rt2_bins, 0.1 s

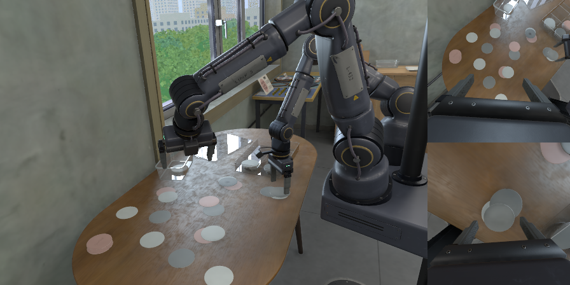R 384 30 788, 0 0 -100, 87 -50 0, 94. L 394 478 1065, 44 -27 -86, -53 -85 0, 110. Base. Camera -167 956 1398, 65 -67 -37, -73 -68 -6

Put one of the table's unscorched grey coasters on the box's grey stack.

0 128 128 124 128 128 128 38 128 128 128 128 128 128 0 128 128 128
